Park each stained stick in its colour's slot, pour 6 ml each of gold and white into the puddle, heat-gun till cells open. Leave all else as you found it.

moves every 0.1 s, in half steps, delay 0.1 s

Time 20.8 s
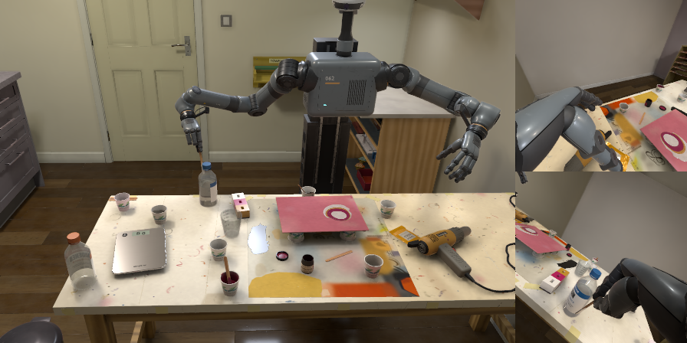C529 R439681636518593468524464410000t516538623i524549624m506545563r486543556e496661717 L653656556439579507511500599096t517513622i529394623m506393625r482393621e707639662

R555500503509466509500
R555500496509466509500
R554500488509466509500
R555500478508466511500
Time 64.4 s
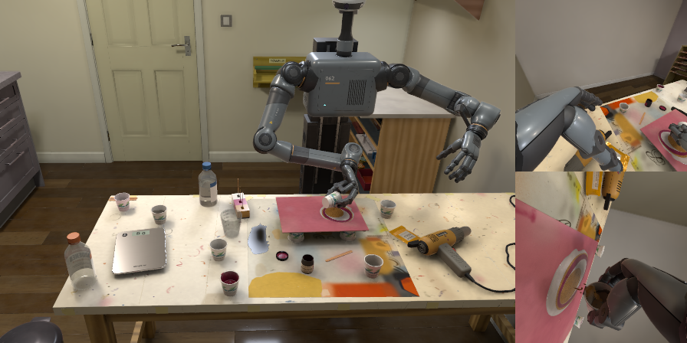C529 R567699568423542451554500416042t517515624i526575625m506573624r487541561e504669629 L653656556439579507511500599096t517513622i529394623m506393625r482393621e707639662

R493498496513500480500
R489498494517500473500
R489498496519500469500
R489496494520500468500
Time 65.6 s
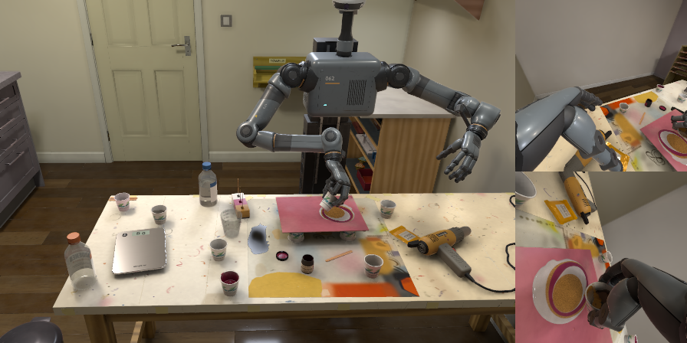C529 R563697566468593480554500416042t517515623i526574625m506574625r487541561e487666640 L653656556439579507511500599096t517513622i529394623m506393625r482393621e707639662

R491496495520500468500
R493496496519500469500
R493498496519500469500
R494500499521498470500
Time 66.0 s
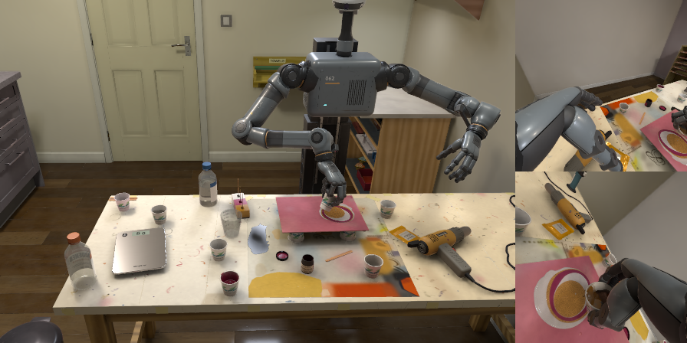C529 R562696565491599494554500416042t517515623i526574625m506574625r487541561e483664643 L653656556439579507511500599096t517513622i529394623m506393625r482393621e707639662

R491502504522494471500
R491500513520484477500
R490500522516474484500
R491500529513468489500
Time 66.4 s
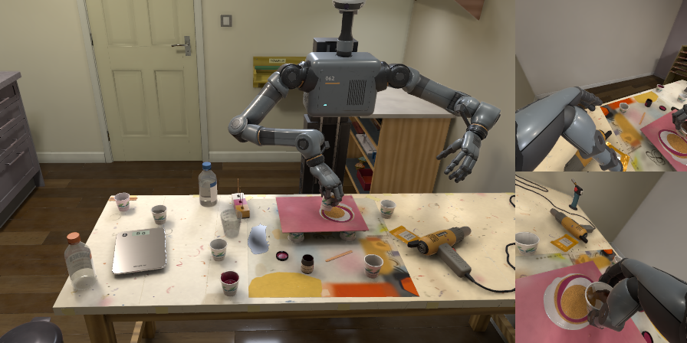C529 R561696567510599509561501421042t517515623i526574625m506574625r487541561e479661646 L653656556439579507511500599096t517513622i529394623m506393625r482393621e707639662

R491500534510464494500
R491500534509464496500
R491500534508464498500
R491500534507464499500
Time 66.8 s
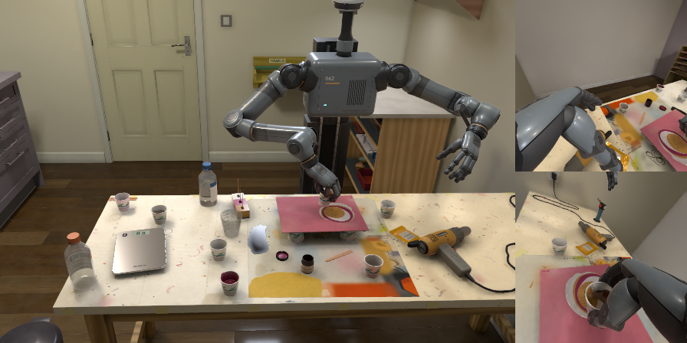C529 R559696575510598519579503439042t517515623i526574625m506574625r487541561e475656645 L653656556439579507511500599096t517513622i529394623m506393625r482393621e707639662

R491500534507462499500
R491500534508462498500
R493500535508464498500
R493500535507464499500
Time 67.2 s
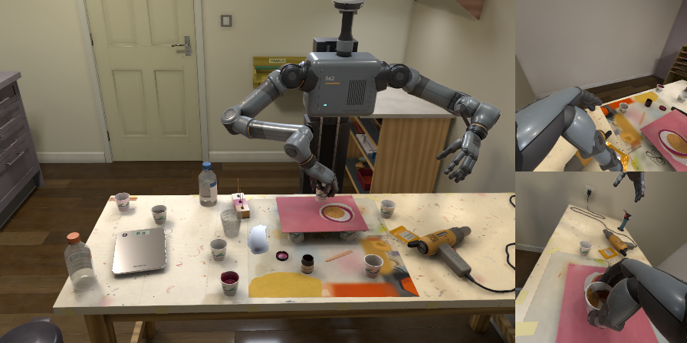C529 R557696583505596526593505464042t517515623i526574625m506574625r487541561e474653643 L653656556439579507511500599096t517513622i529394623m506393625r482393621e707639662

R492500536507464499500
R491500534507464499500
R491500534507462499500
R493500535508462498500
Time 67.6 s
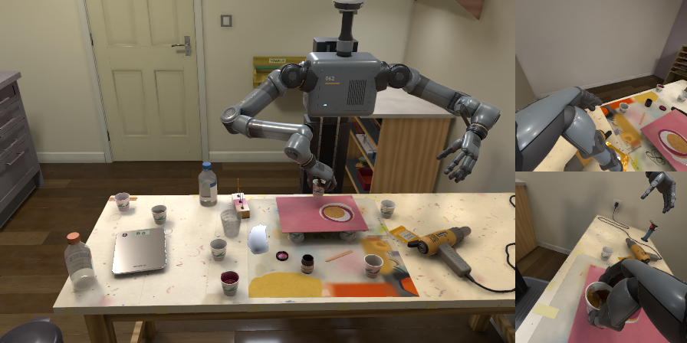C529 R555696590498595531599505491042t517515623i526574625m506574625r487541561e474652641 L653656556439579507511500599096t517513622i529394623m506393625r482393621e707639662

R493500535510464499500
R493500535509464500500
R493500535507464499500
R492500536507464499500
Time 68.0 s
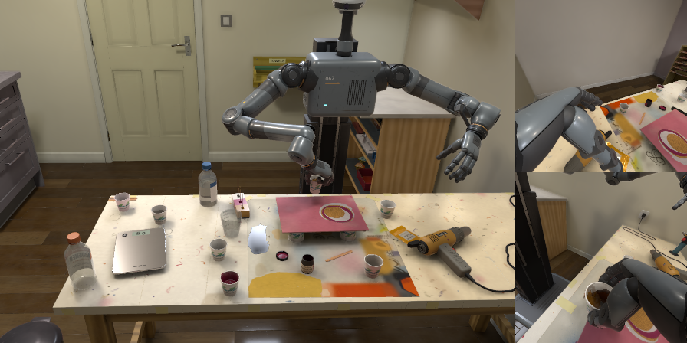C529 R553696598489593535598504519042t517515623i526574625m506574625r487541561e475652638 L653656556439579507511500599096t517513622i529394623m506393625r482393621e707639662

R492504536507464499500
R493512537508462498500
R493524537508466498500
R493546530505476498500
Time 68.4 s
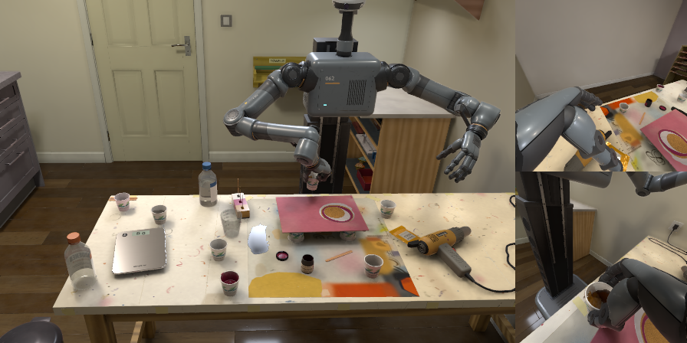C529 R551698606481591536589501545042t517515623i526574625m506574625r487541561e477653636 L653656556439579507511500599096t517513622i529394623m506393625r482393621e707639662

R495566522503486499500
R497572514
R498564508499498502500
R499550506
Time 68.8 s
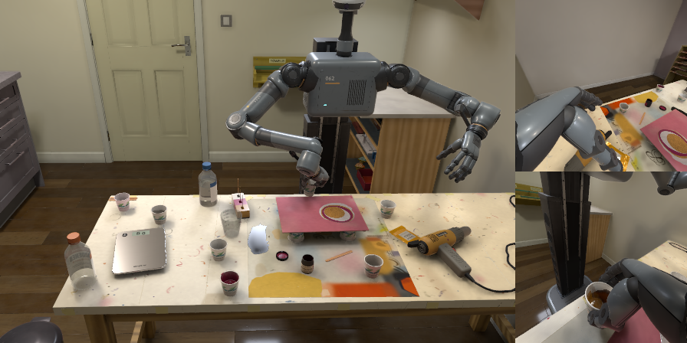C529 R550712610478591536585500553042t517515623i526574625m506574625r487541561e480657637 L653656556439579507511500599096t517513622i529394623m506393625r482393621e707639662

R500532504
R500516500
hold
R500500500
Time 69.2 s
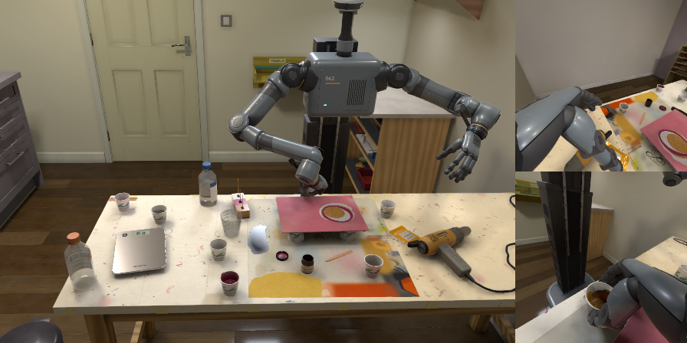C529 R550718611477591536584500554042t517515623i526574625m506574625r487541561e481659638 L653656556439579507511500599096t517513622i529394623m506393625r482393621e707639662

hold
hold
hold
hold
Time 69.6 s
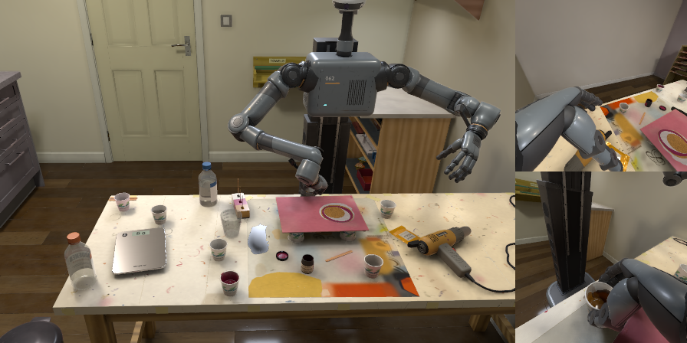C529 R550718611477591535584501554042t517515623i526574625m506574625r487541561e481659638 L653656556439579507511500599096t517513622i529394623m506393625r482393621e707639662

hold
hold
hold
hold
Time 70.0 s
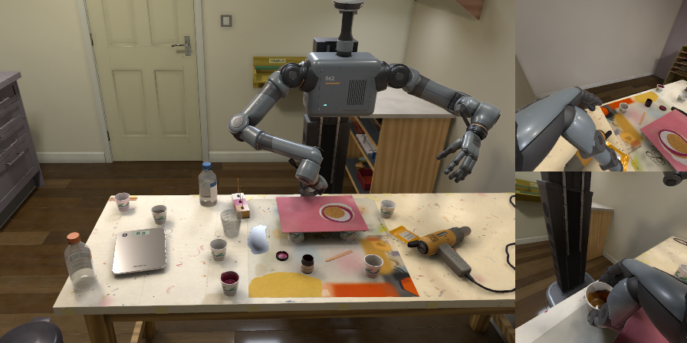C529 R550718611477591535584501554042t517515623i526574625m506574625r487541561e481659638 L653656556439579507511500599096t517513622i529394623m506393625r482393621e707639662

Rt500502500i500499500m500499500
Rt500499500i500501500m500501500
hold
Rt500498500i500502500m500502500
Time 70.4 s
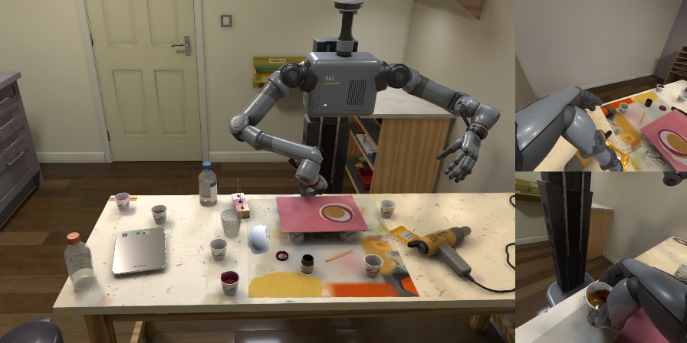C529 R550718611477591535584501554044t517514623i526575625m506574625r487541561e481659638 L653656556439579507511500599096t517513622i529394623m506393625r482393621e707639662

Rt500498500i500502500m500502500
Rt500497500i500504500m500503500
Rt500492500i501509500m500511500r500499502
Rt500490500i501512500m500513500r500499504
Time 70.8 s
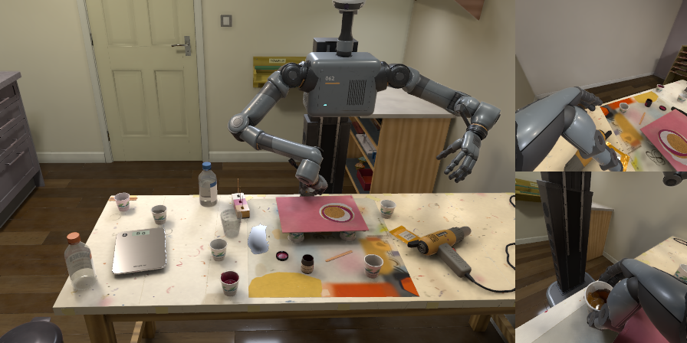C529 R550718611477591535584501554050t516512623i526579625m506578625r487541561e481659638 L653656556439579507511500599096t517513622i529394623m506393625r482393621e707639662

Rt500493500r500499504
Rr500500503
Rr500500502
hold
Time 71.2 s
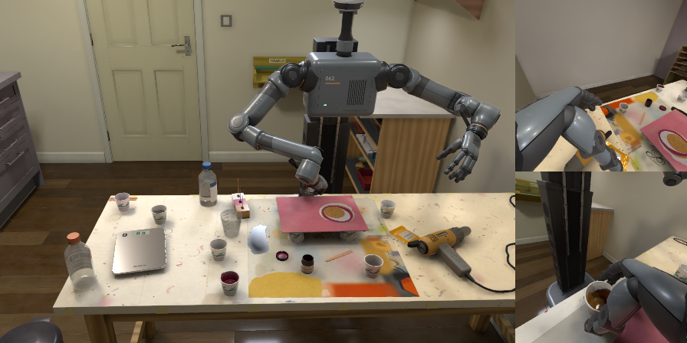C529 R550718611477591535584501554070t516503623i527589625m506589625r487540565e481659638 L653656556439579507511500599096t517513622i529394623m506393625r482393621e707639662

hold
hold
R500488500
R500470500
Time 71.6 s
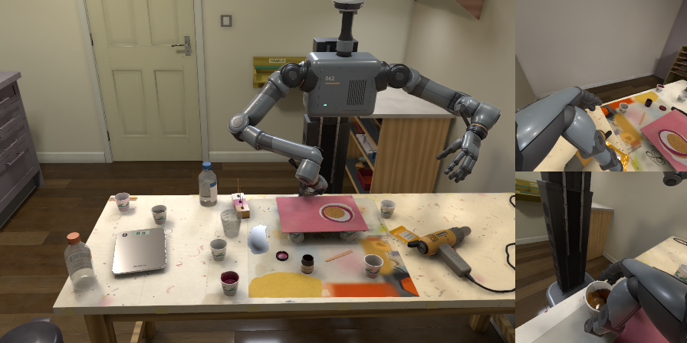C529 R550718611477591536584501553070t516503623i527589625m506590625r487540566e481658638 L653656556439579507511500599096t517513622i529394623m506393625r482393621e707639662

R496446498500502500500
R492424498501504498500
R475416496501512498500
R453422490502524501500
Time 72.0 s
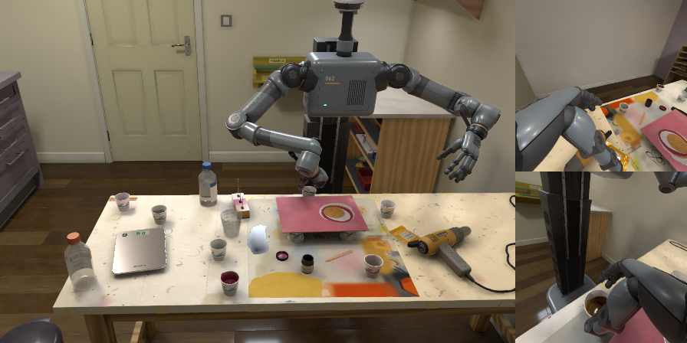C529 R549705610479591536586500552070t516503623i527590625m506590625r487540566e476653639 L653656556439579507511500599096t517513622i529394623m506393625r482393621e707639662

R437426486502534501500
R430430487502538501500
R426432485502538501500
R426436485502538501500
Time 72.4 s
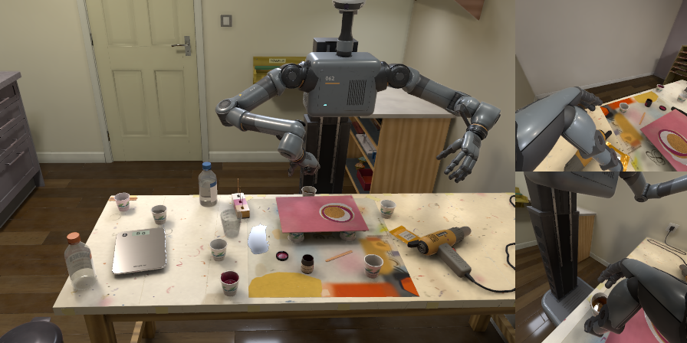C529 R536689608487591540596501529070t516503623i527590625m506590625r487540566e464639649 L653656556439579507511500599096t517513622i529394623m506393625r482393621e707639662

R429444484501538498500
R429452484501538498500
R428464486502538501500
R425472487502538501500
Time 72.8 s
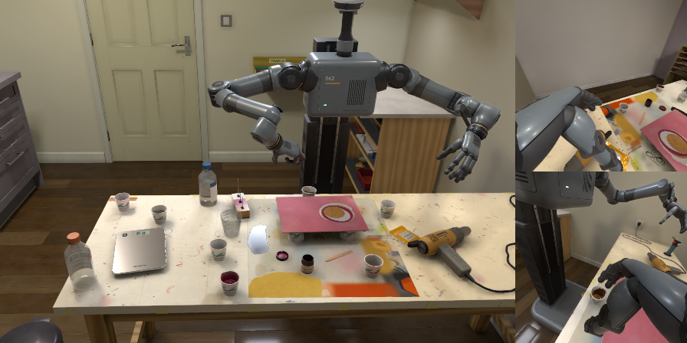C529 R521677605500591542600500501070t516503623i527590625m506590625r487540566e458625661 L653656556439579507511500599096t517513622i529394623m506393625r482393621e707639662

R428482486502538501500
R428488486500538500500
R429494489500536500500
R427498488502536501500
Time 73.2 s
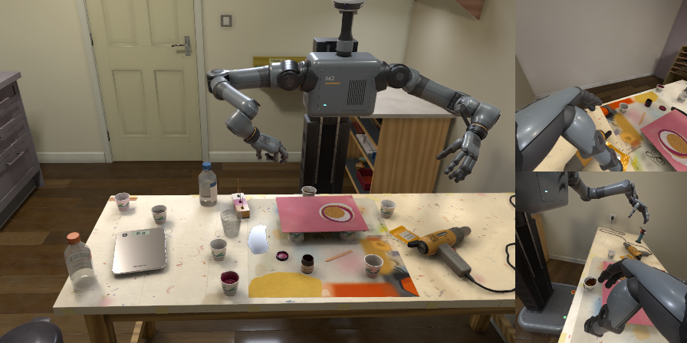C529 R506673601512591540596499473070t516503623i527590625m506590625r487540566e457621672 L653656556439579507511500599096t517513622i529394623m506393625r482393621e707639662

R430500487502536501500
R430500487502538501500
R430500487499538502500
R430500487499536502500
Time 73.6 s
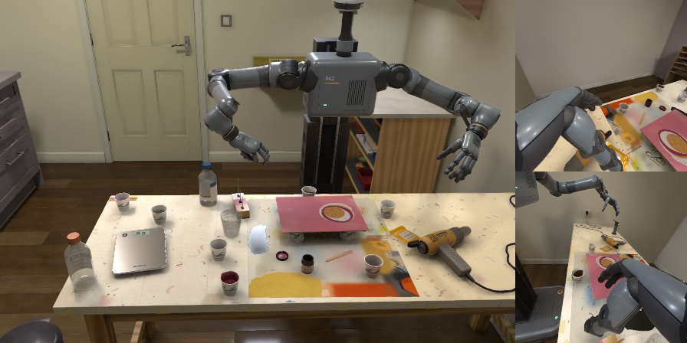C529 R491673598523591536585500447070t516503623i527590625m506590625r487540566e457624680 L653656556439579507511500599096t517513622i529394623m506393625r482393621e707639662

R432502488502536501500
R432502488502536501500e503502520
R430500487500538500500e503498520
R429500489500538500500
